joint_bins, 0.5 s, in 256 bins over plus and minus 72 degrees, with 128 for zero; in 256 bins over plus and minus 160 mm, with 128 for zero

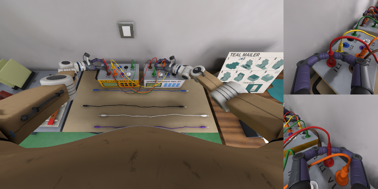R joints 44 14 -41 36 -30 24 110, 609 -108 156, 63 74 -23, 76 -65 0, 5, tips 0 -15 129, 0 7 131. L joints 54 -1 87 36 -18 -79 -7, 603 268 152, 58 -70 -41, -77 -64 0, 7, tips 0 12 130, 0 -11 130. Torso joints 672. Base. Head 0 63. Camera 79 1 671, 45 0 -89, 0 -100 0

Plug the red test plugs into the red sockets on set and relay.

129 128 127 127 128 128 128 0 128 128 128 128 128 128 128 129 128 126 129 129 128 0 128 122 123 128 137 118 128 128 128 128 128 128
